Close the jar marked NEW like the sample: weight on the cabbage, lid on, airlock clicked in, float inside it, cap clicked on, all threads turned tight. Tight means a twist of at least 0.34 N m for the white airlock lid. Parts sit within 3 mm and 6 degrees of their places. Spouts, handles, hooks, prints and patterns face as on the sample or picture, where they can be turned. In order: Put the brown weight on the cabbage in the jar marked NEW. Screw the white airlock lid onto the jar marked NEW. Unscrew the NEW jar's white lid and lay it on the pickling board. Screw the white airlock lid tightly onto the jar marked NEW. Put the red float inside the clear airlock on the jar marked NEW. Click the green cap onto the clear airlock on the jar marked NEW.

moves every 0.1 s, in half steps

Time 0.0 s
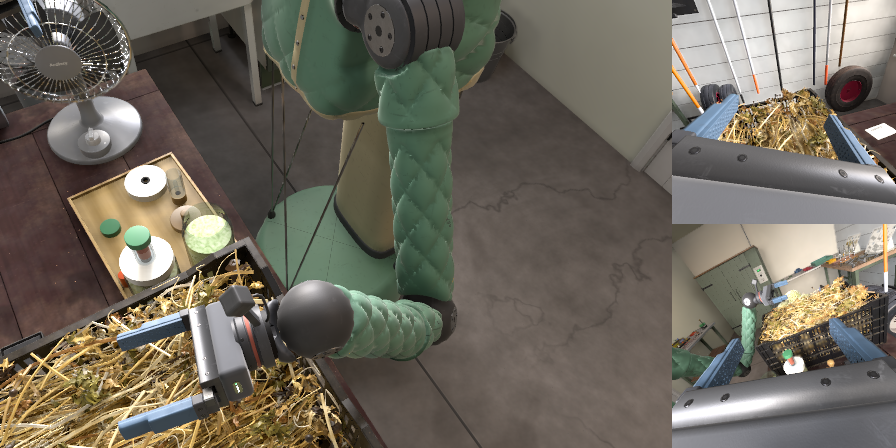C556 R393633415550507414414517452110e361691572 L456649301406507467471534589110e565745370

R501498504 L501496504
R501492504 L501490504
R502478502e501486494 L502476502e495480495
R502460502e501468492 L502460502e494462497
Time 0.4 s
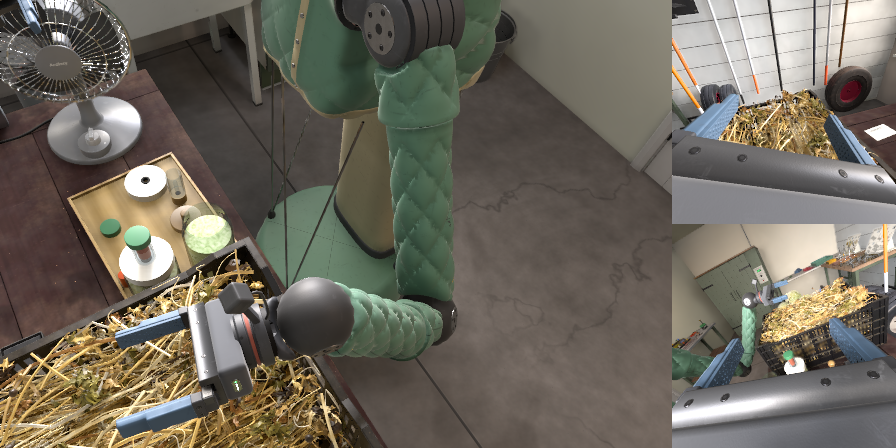C556 R393631414550507414414517452110e361689572 L456646301406507467471534589110e565743369

R501452504e503458494 L502450502e496452499
R501458504e503464496 L501456504e495458503
R499470504e503476494 L501468504e496470501
R500486502
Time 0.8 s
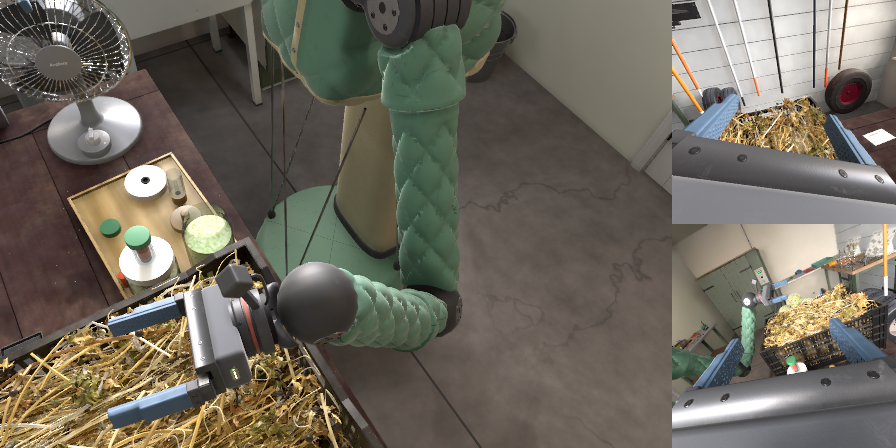C556 R393623415550507414414517452110e362681572 L456639302406507467471534589110e565735370

hold
hold
hold
hold
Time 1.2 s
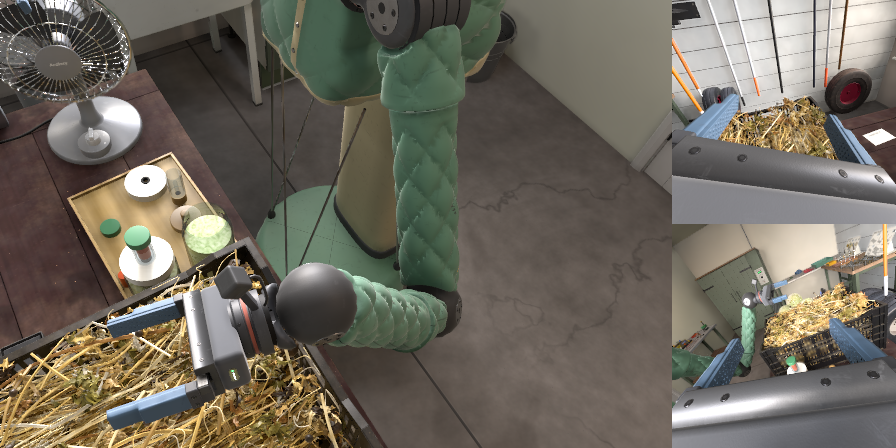C556 R393624414550507414414517452110e362681572 L456639301406507467471534589110e565735370

B499500500
B494502499
B487504498
B479506497
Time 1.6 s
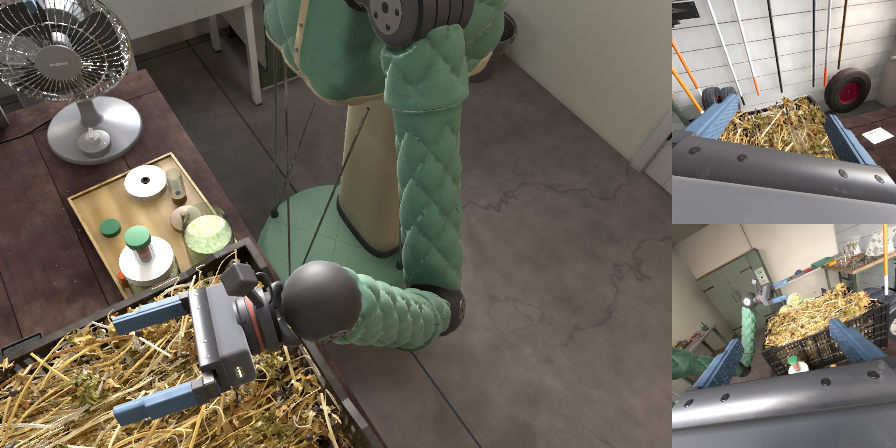C556 R395624416550507414414518452110e364681573 L458639303406507467471534590110e568735371

B471507497
B463510496
B455512495
B448514494
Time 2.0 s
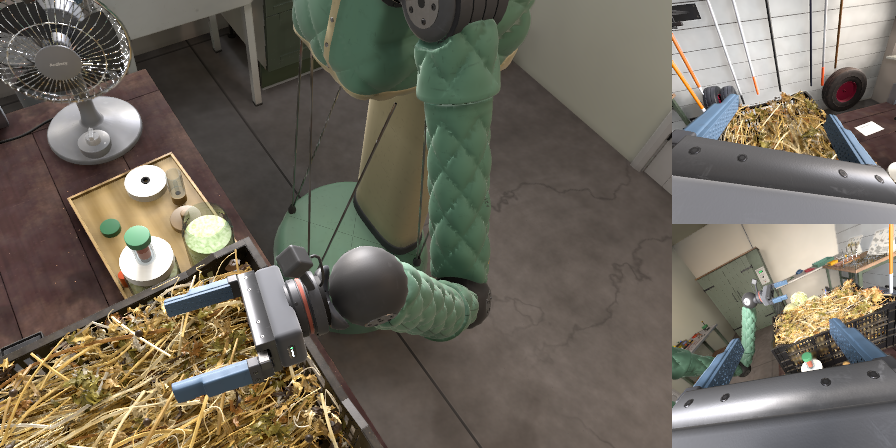C556 R411623423549507413413517453110e379680580 L472639309405507468473534590110e581735375

B443515494
B439517493
B436517492
B431518492
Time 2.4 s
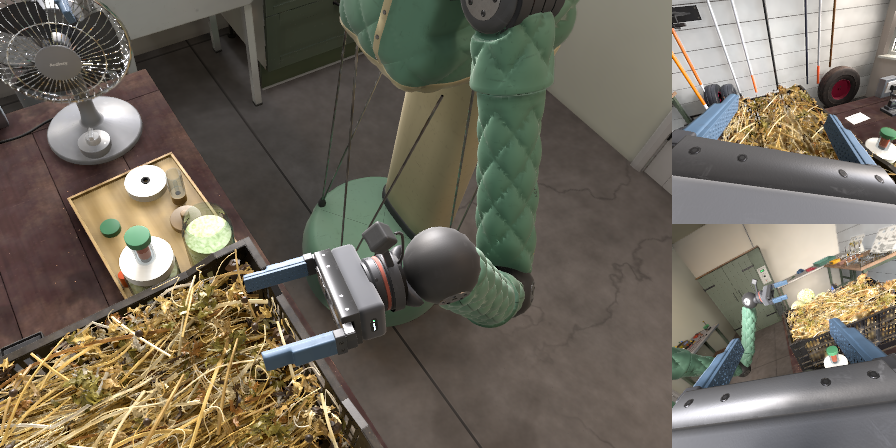C556 R435623433547507412412517455110e406681590 L494639317405507470474534590110e603735381

B429519492
B428520492
B429520491
B430519492
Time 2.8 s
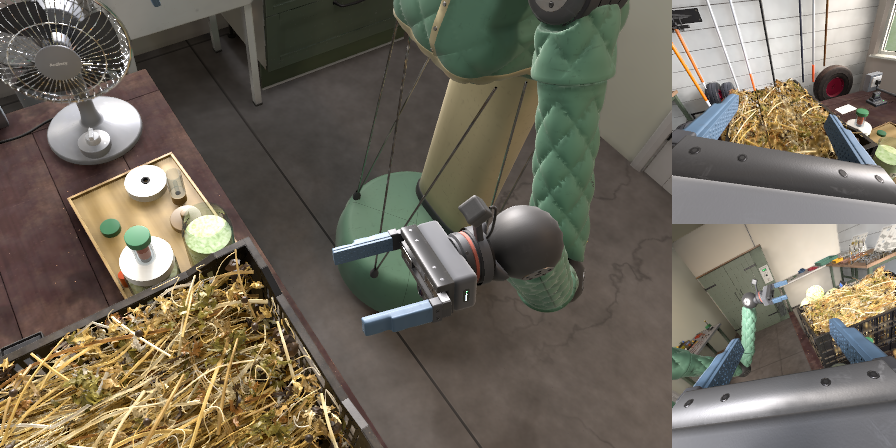C556 R463623444545507411411517457110e437681601 L519639327404507473477534591110e629735388

B431519492
B433518492
B438517492
R499498504 B441516493
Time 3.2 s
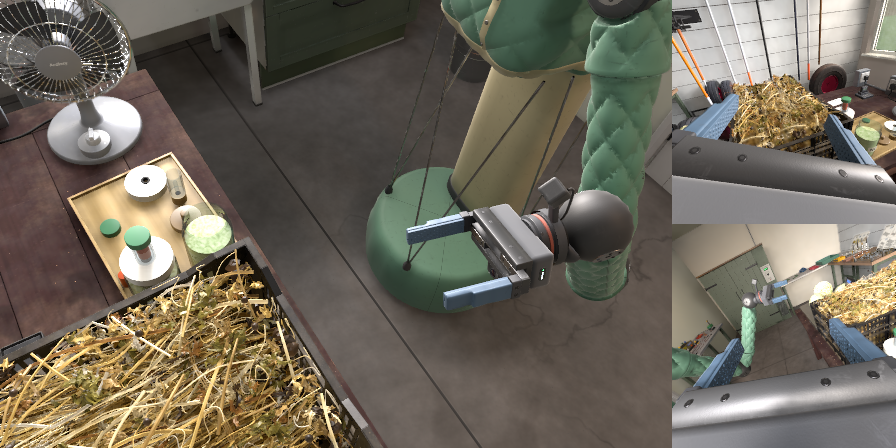C556 R489623453543507410410517459110e467681612 L542639335403507475479534592110e654735394

B447514494
L498498502 B452513495
B460511496
B467509496
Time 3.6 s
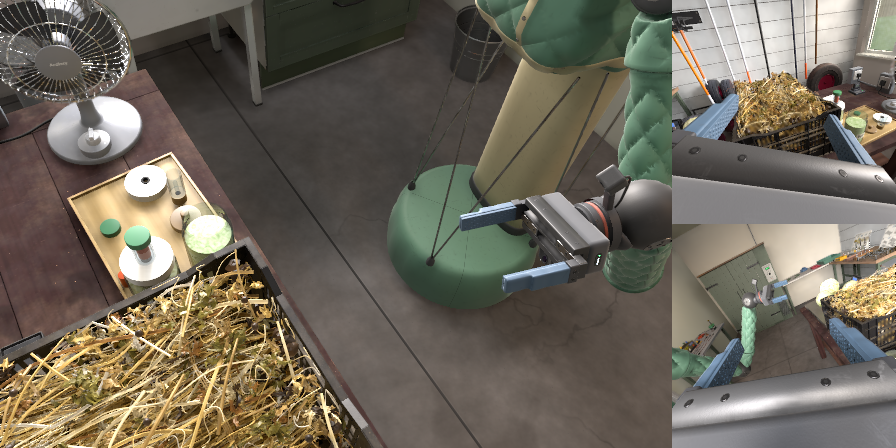C556 R507623459541507409410517460110e489681618 L558639340403507476480534592110e672735397

B474507497
B483504498
B491502499
hold
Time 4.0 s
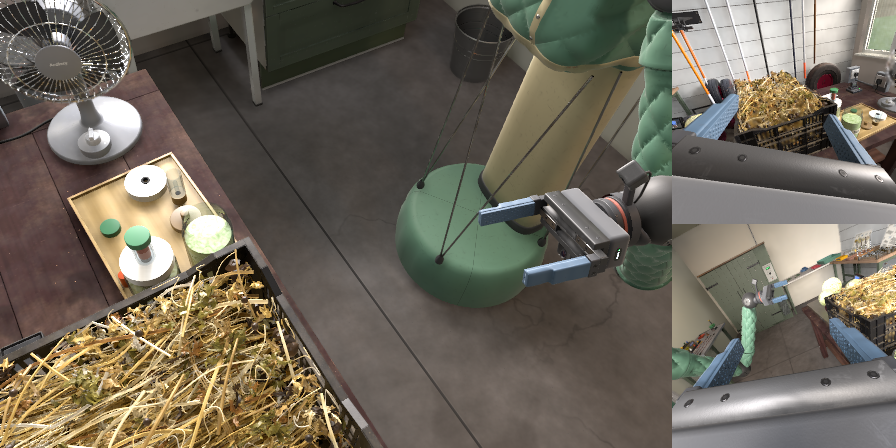C556 R512623461541507409410517461110e497681621 L563639342403507477480534592110e679735399

hold
hold
hold
hold
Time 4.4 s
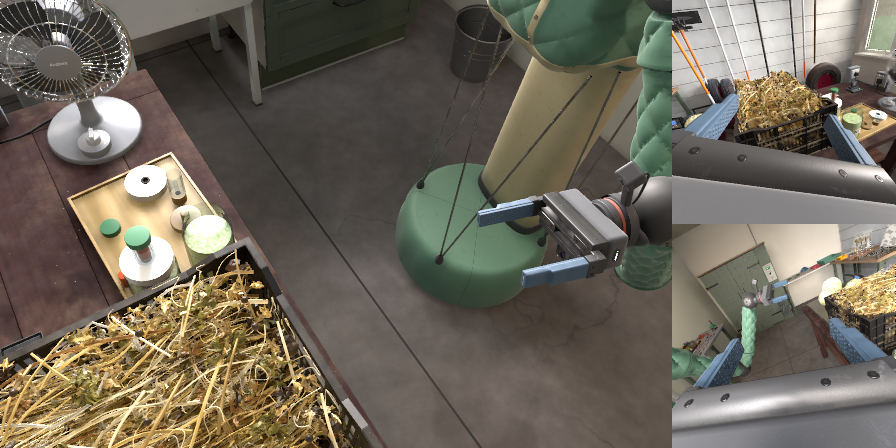C556 R512623461541507409410517461110e497681621 L563639342403507477480534592110e679735399

hold
hold
hold
R487512492504506501500 L491508519
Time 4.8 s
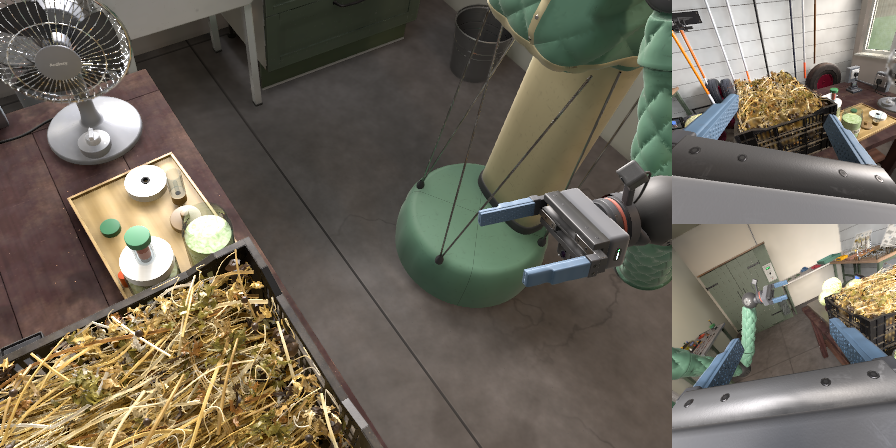C556 R512624461541507409410517461110e497681621 L563639342403507477480534592110e679735399

R474526477510512502500 L480520535502498500500
R458542462516518503500 L466534553506498501500
R445554452520522503500 L456546566506498499500
R437564444524526504500 L449554574506498499500
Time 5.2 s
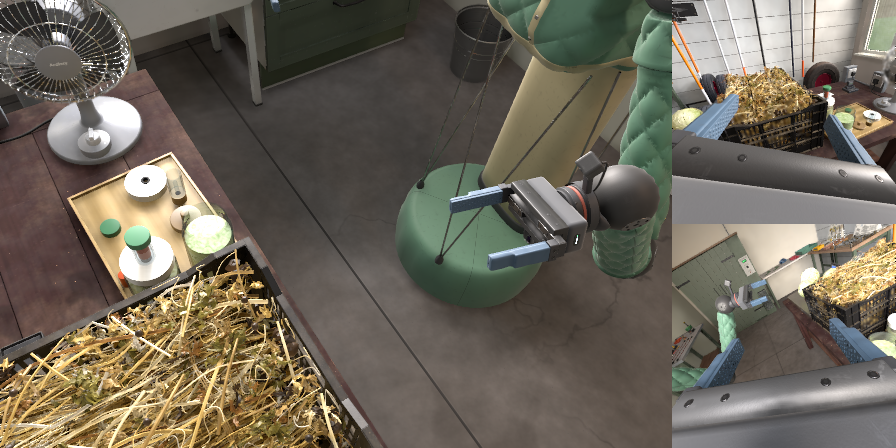C556 R502634452528519406405519476110e494675619 L555648353403508475479531593110e675740408

R435564444524526504500 L445554574506496499500
R433566442526528504500 L443556573508496501500e456538578
R435564442526528504500 L441554569508496501500e458532576
R435564440525528506500 L440558567508498499500e455530582
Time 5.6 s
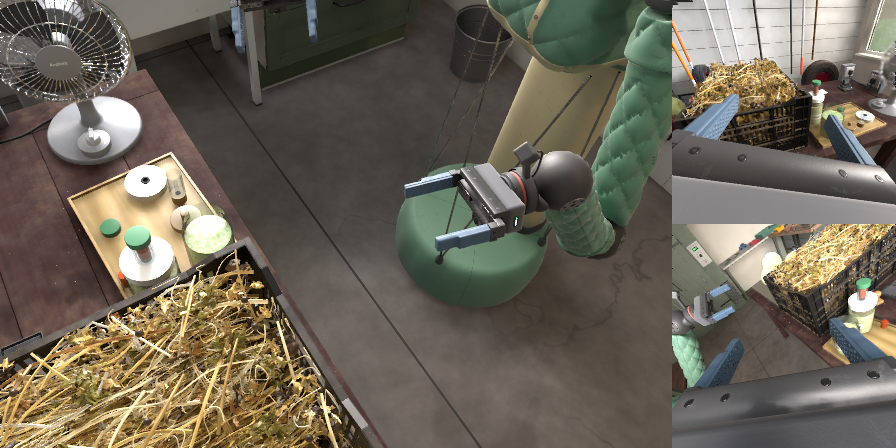C556 R488648440509536407402519498110e489670611 L543660368404509473476526594110e668748424

R435562442523528506500 L438556562508498499500e451526583
R435562442524528504500 L437558560508498499500e451524583
R435562440526528504500 L433558557508496499500e451520585
R437562440526528504500 L432558553508496499500e452516581
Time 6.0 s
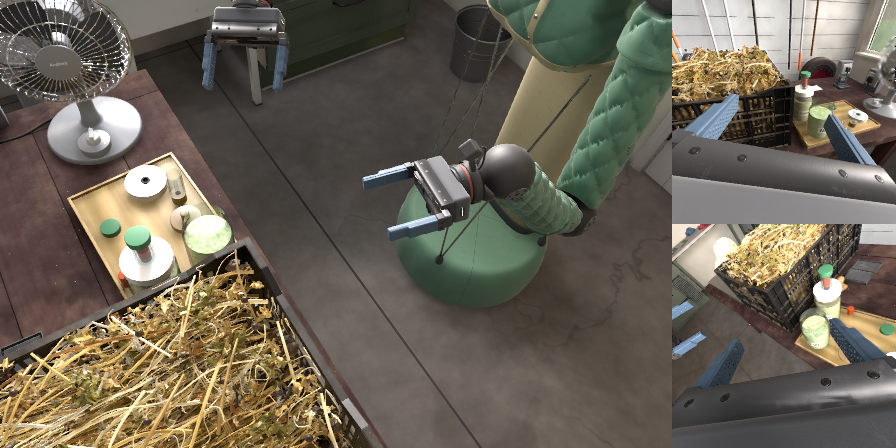C556 R474662427491552415403514519110e486668597 L529673380405511471474520594110e658753442

R437560440525528506500 L430558551508498501500
R437564442526528504500 L431558545508498501500
R439564445524528504500 L437550538508498499500
R442562447524526504500 L449538528506498499500e445500570
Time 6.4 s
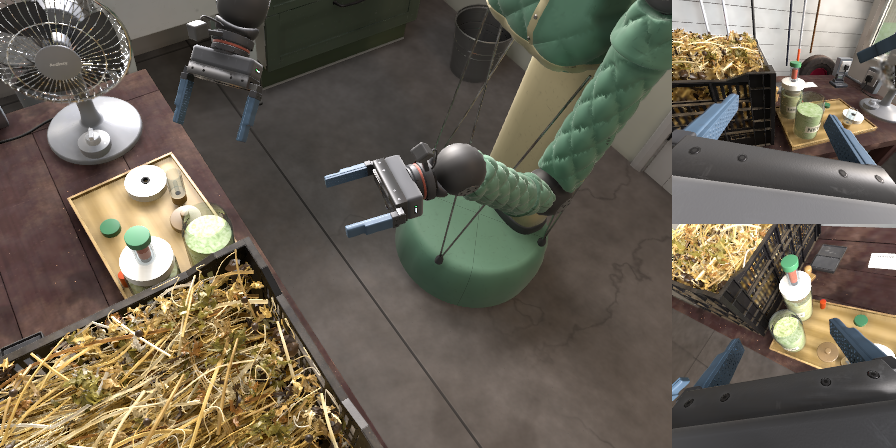C556 R461675415474565428408507539110e485667580 L514684389405513471473515595110e650755458

R449556453521522506500 L466526519504498501500e445498570
R461542465515516505500 L486512510e462498546
R475526477508512501500 Le481498515
R490510488504506501500
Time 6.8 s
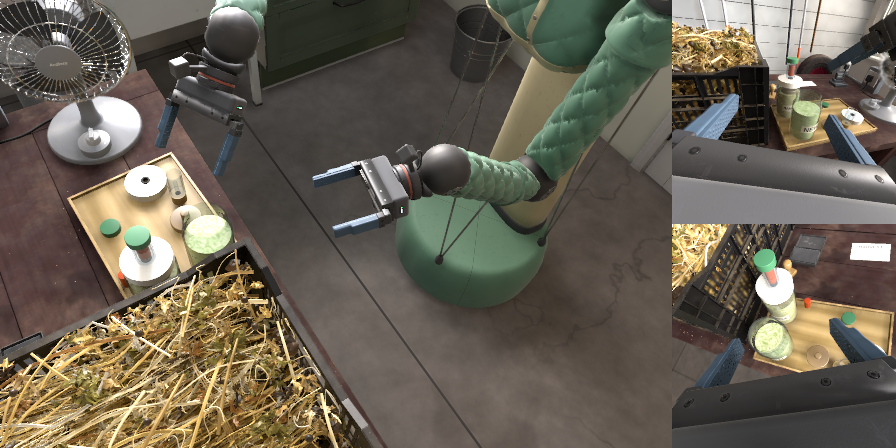C556 R453684409466571438413501549110e486666567 L511687390405513470472514595110e643755469

R499502496
hold
hold
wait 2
R504496501 L502496502
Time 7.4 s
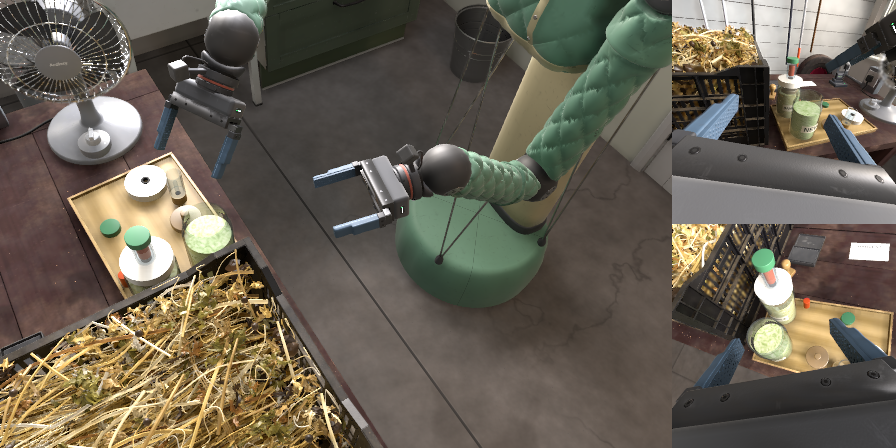C556 R453684408465571438413500549110e486666566 L511687390405513470472514595110e643755469

R506494501 L504494503
hold
hold
hold
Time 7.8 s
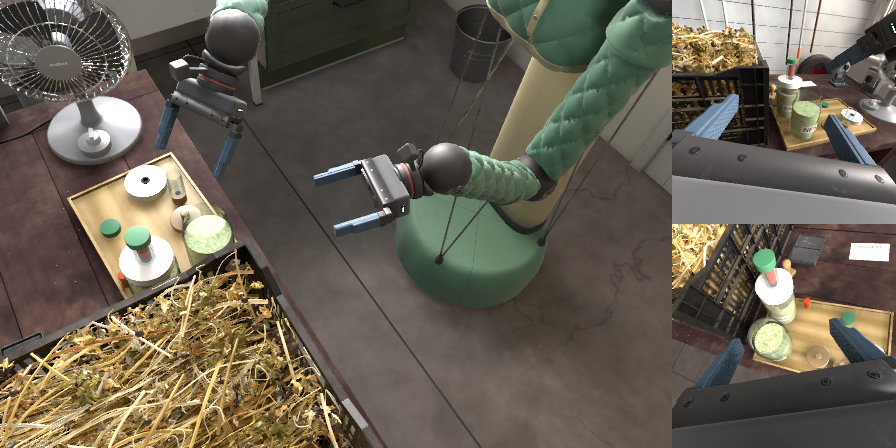C556 R453684408465571438413500549110e486666566 L511687390405513470472514595110e643755469

R504514515504506499460
R507534532509512495460
R512560549514520492460 L502496500
R515574555516526489460
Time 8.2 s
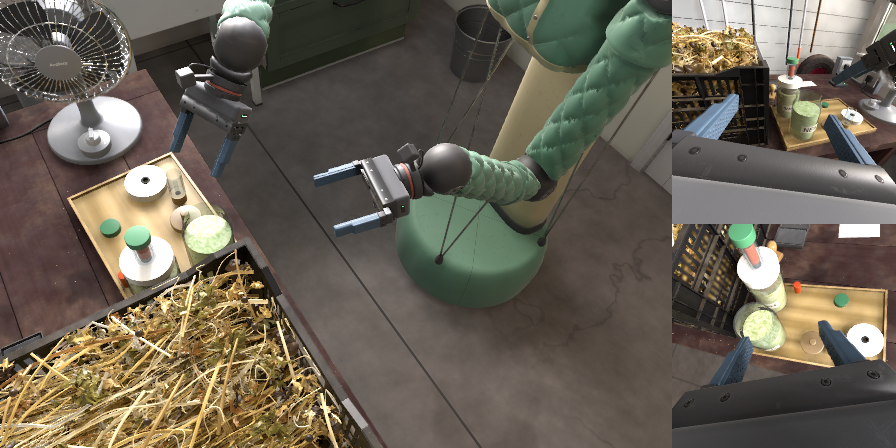C556 R455693415462576447419500558074e486668568 L511687390405513470472514595110e643755469

R517588554519528485460
R516596545519530483467
R500598526517530485500
R480596511517530483500
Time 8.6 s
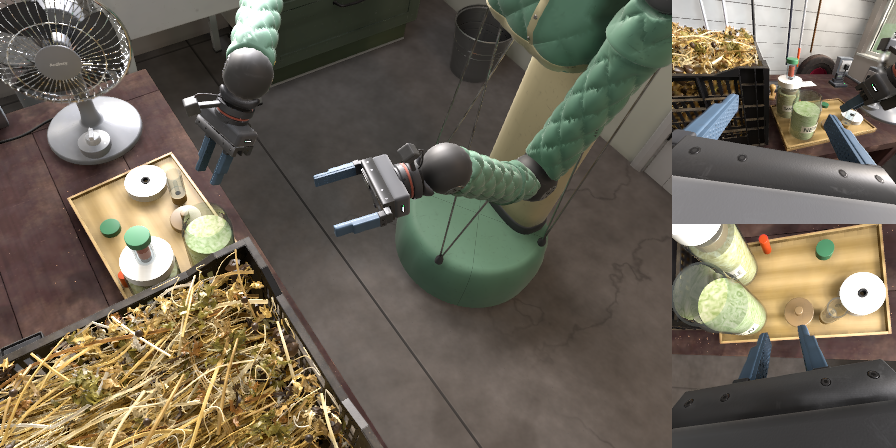C556 R455713423463586465433501574035e489676568 L511687390405513470472514595110e643755469

R456582494515528482500
R445566487513526484500
R453544488510520488500
R469524493507514493500
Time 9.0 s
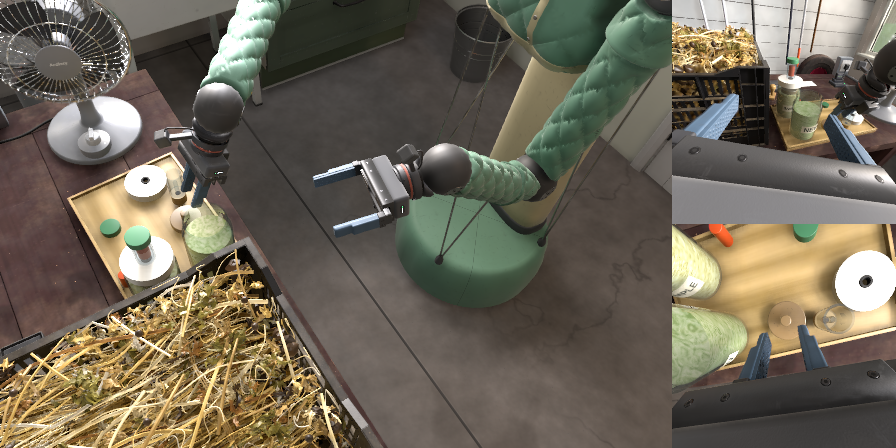C556 R445726421468592479446500584035e492678557 L511687390405513470472514595110e643755469

R484508497503508496500
R496500499
hold
hold
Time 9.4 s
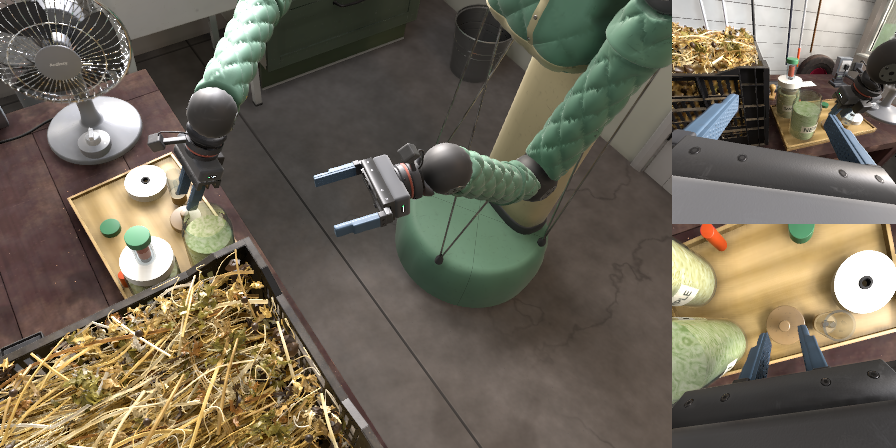C556 R444727420468593480448500585035e493678554 L511687390405513470472514595110e643755469

R496512499
R491526494
R489538494
R491538494
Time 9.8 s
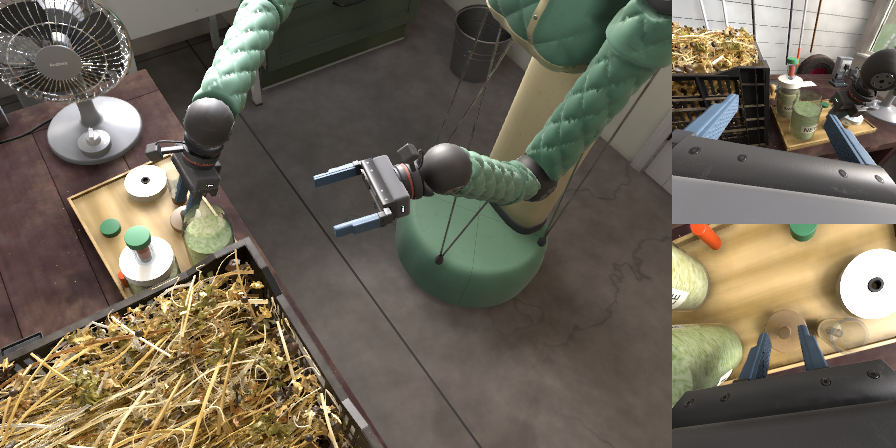C556 R442733419468593480448500585035e494679552 L511687390405513470472514595110e643755469

R494534497
R498524498
R500510500
hold
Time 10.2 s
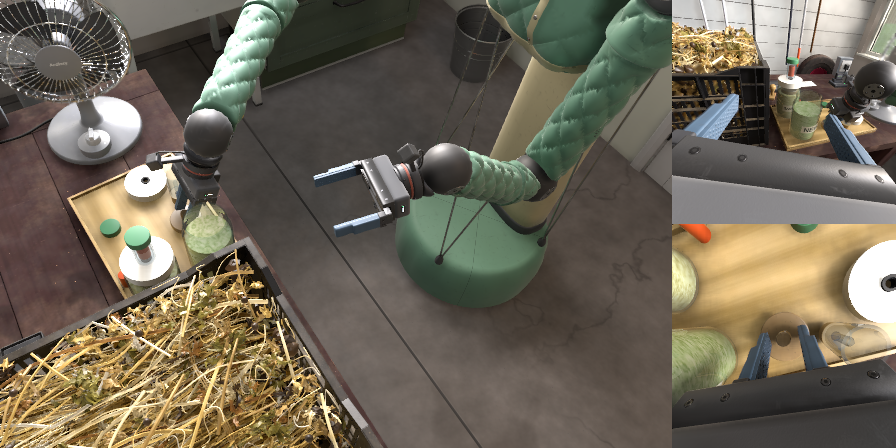C556 R441738419468593480448500585035e495681551 L511687390405513470472514595110e643755469

R502496500
R502496500500500500474
hold
R502496502
hold
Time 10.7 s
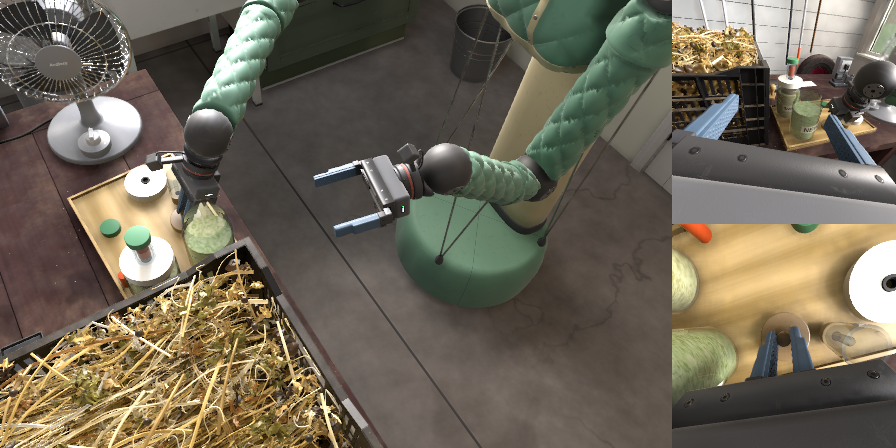C556 R441738418468593480448500585017e495681551 L511687390405513470472514595110e643755469

hold
hold
R502486502500498500500
R502464500500496500500
R502436498500488500500
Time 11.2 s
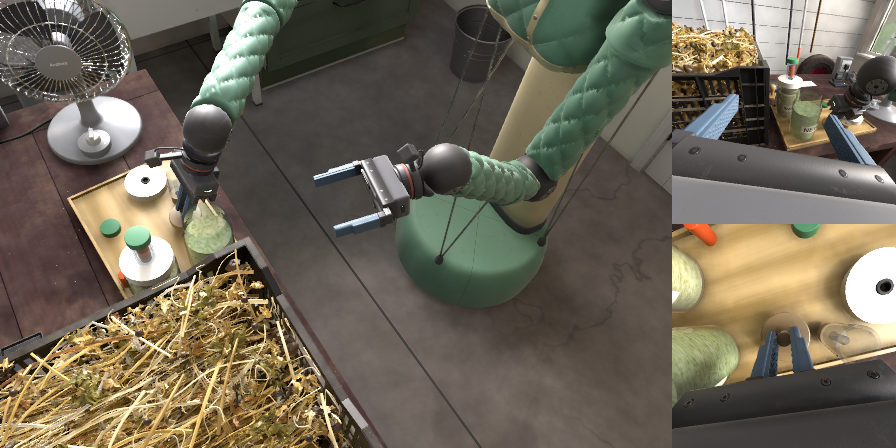C556 R441734418469593480446500584017e494680551 L511687390405513470472514595110e643755469

R503408496500476500500
R503394492500468500500
R504388487500466500500
R505390481500466500500
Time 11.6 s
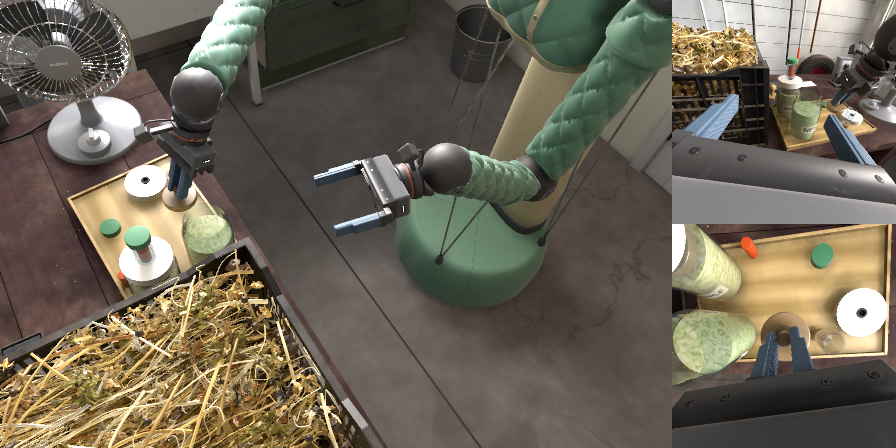C556 R442713416474593474429500570017e490671553 L511687390405513470472514595110e643755469

R508386475500464500500
R523402461500464500500
R546424445500464500500
R565454432500468500500
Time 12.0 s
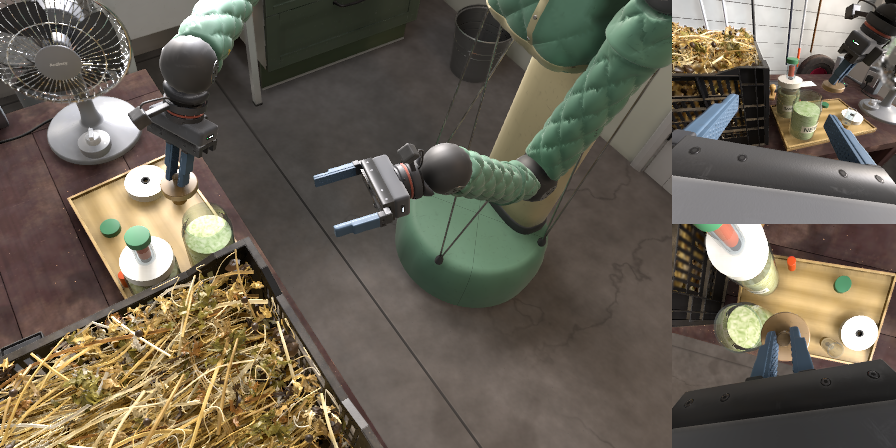C556 R448696407482593468413500550017e488661548 L511687390406513470472514595110e643755469

R569482429500478500500
R559500439498488500500
R544506455498494500500
R526506476
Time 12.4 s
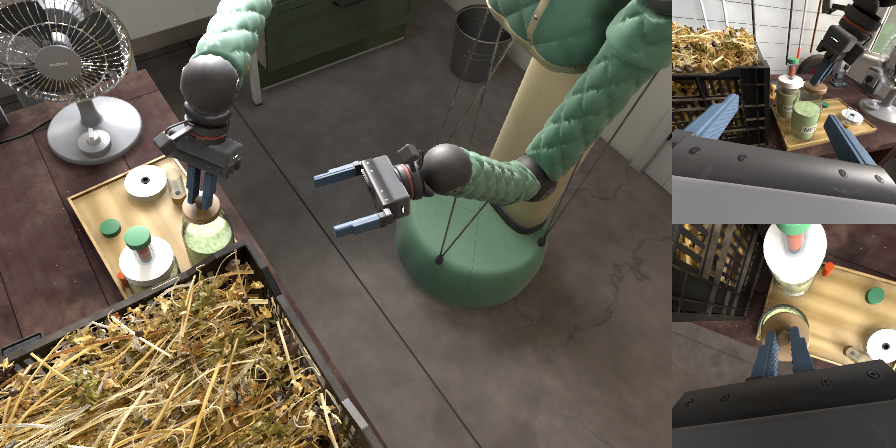C556 R459696395485593466409500542017e491660538 L511687390405513470472514595110e643755469

hold
hold
hold
hold
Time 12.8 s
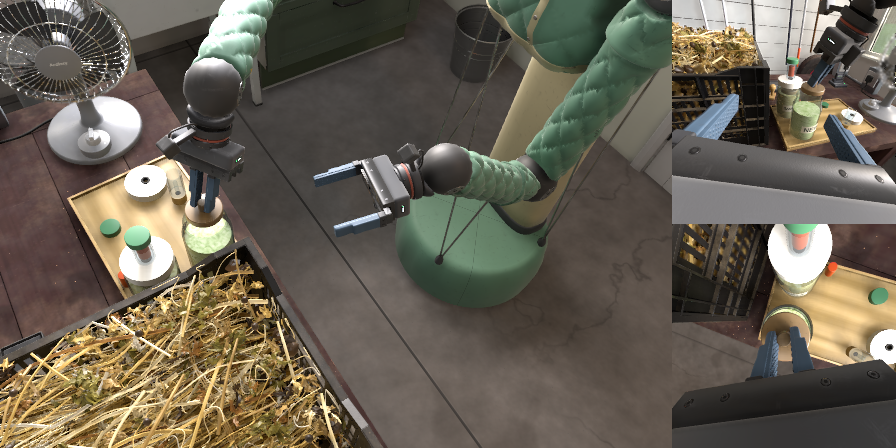C556 R459697395485593466409500542017e491661537 L511687390405513470472514595110e643755469

R502496500
R502498500
R500510498
R498526498500500502500
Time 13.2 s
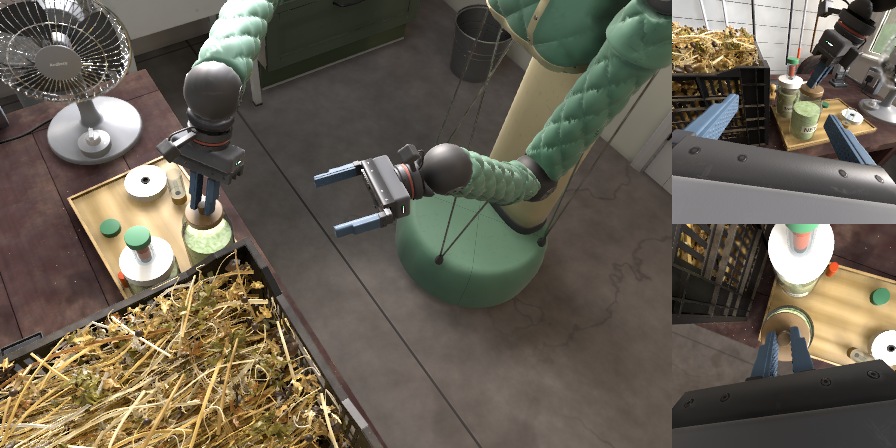C556 R459699394485593466409500542017e491661536 L511687390405513470472514595110e643755469

R500538498
R502542502
R501542504
R501538504
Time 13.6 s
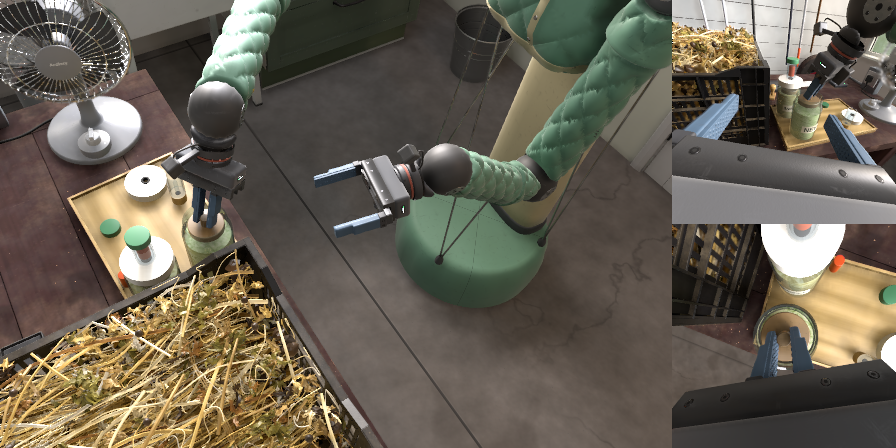C556 R459708394484593466409500542017e493665536 L511687390405513470472514595110e643755469

R502530502
R502520502
R502510502
hold
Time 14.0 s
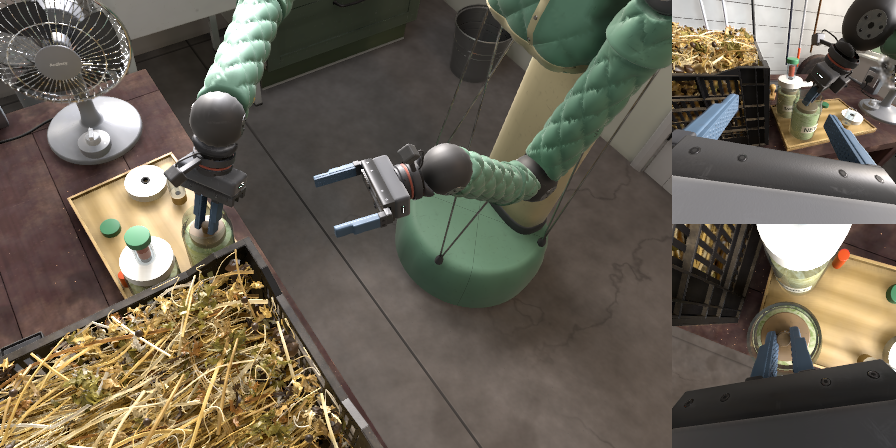C556 R459712394484593466409500542017e494667536 L511687390405513470472514595110e643755469

hold
hold
R500500502500500500510
R500500502500500500507
hold
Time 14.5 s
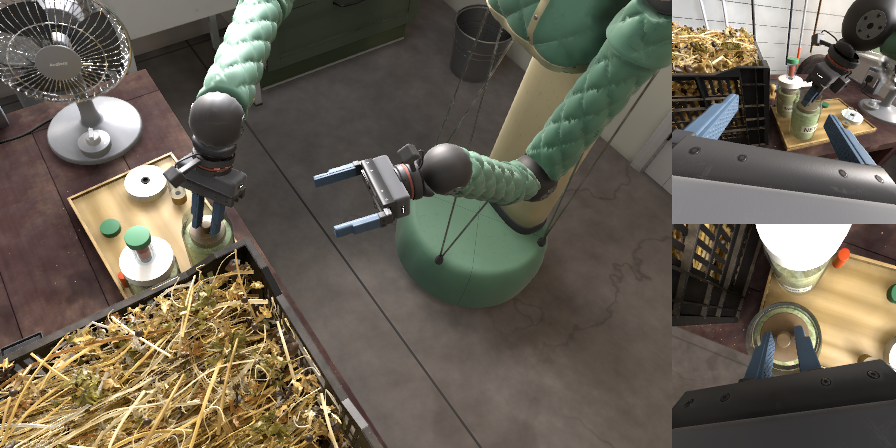C556 R459712394484593466409500542027e494667536 L511687390405513470472514595110e643755469

hold
R502484502
R502464502
R498448512502498500500
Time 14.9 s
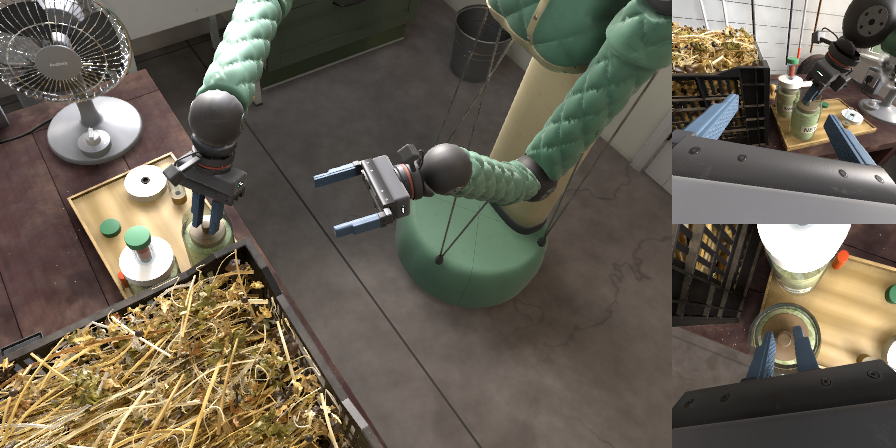C556 R459710393484593466409500542024e493666536 L511687390405513470472514595110e643755469

R490442525504492499500
R475454549509484497540
R460472576511476494540
R447488596515470495540
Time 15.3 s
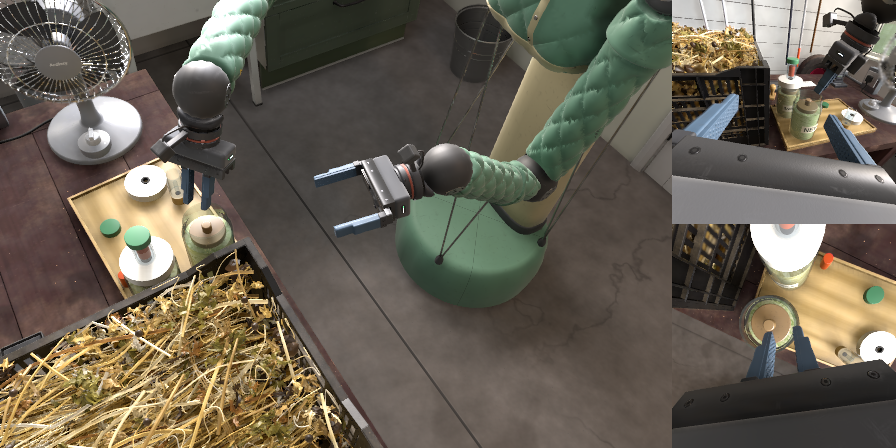C556 R454702402489595470405499533024e489661542 L511687390405513470472514595110e643755469

R442498602517466495540
R443508598517466497540e488494532
R441516595517466497540
R442526589518468499540
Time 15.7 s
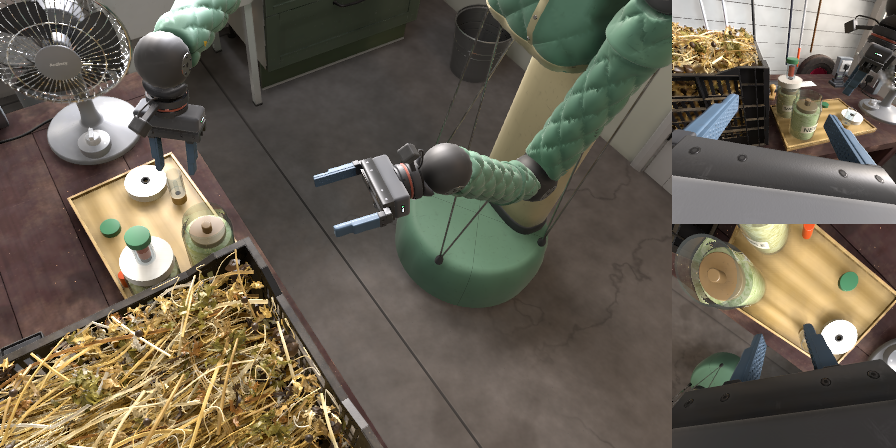C556 R442703422498598479400500509060e486658553 L511687390405513470472514595110e643755469

R439538585518468499538
R438552575518468501500
R436564566518466501500
R442572545518468503500
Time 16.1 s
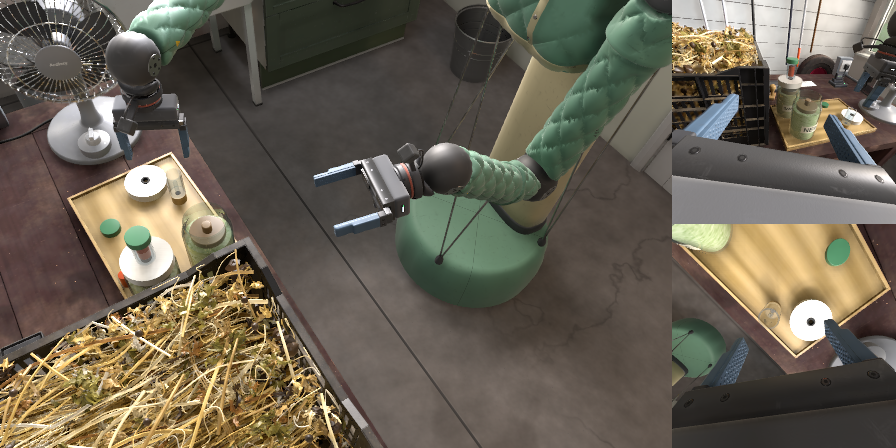C556 R429714438501600492401500485098e485657556 L511687390405513470472514595110e643755469

R444576529515472505500
R455566513511480504500
R467548504
R482526499
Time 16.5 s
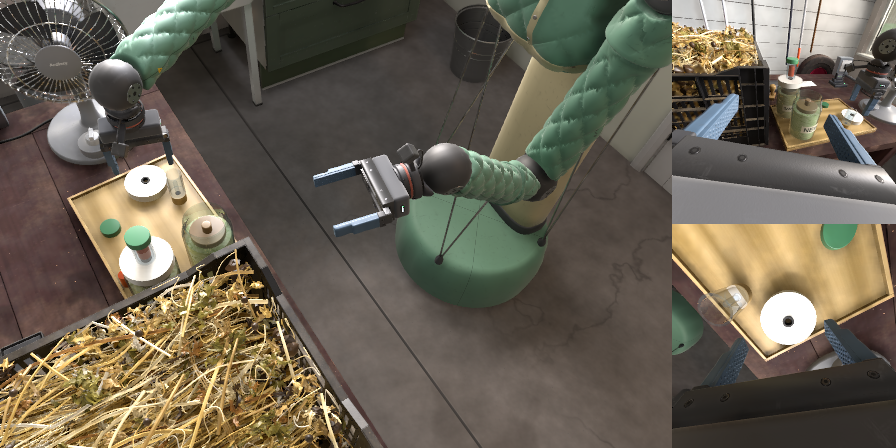C556 R418728442501600500404501471098e487659548 L511687390405513470472514595110e643755469

R494510501500500502500
R502498500
hold
hold
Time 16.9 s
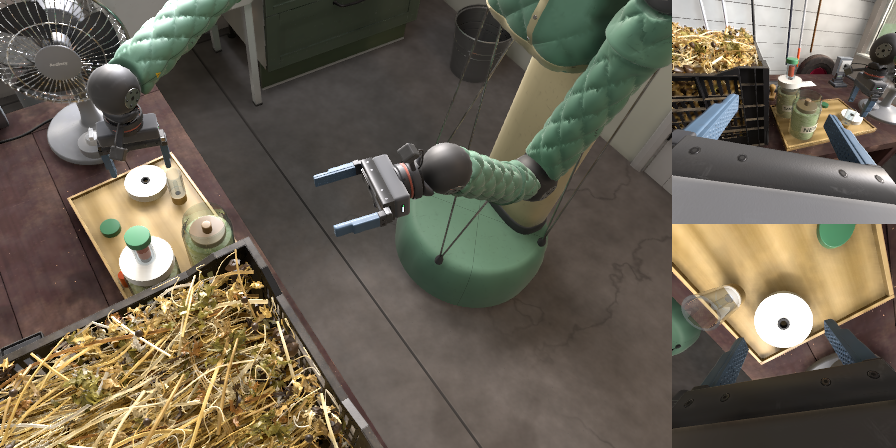C556 R417730442500600500404500471098e487659547 L511687390405513470472514595110e643755469

hold
R502516500
R502536500
R504546501
